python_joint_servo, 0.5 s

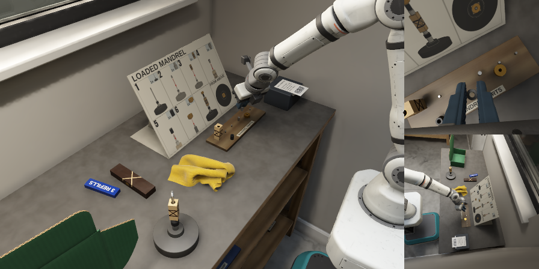R joints 5 16 119 -36 22 -125, 585 -96 113, 41 -26 -87, -49 -87 2, 13. Torso joints 465. Camera 190 775 752, 42 -65 -63, -84 -54 0
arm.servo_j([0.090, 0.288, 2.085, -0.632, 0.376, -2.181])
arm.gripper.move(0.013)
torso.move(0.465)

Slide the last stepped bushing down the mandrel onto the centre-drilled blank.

arm.servo_j([-0.121, 0.188, 2.100, -0.381, 0.459, -2.477])
arm.gripper.move(0.000)
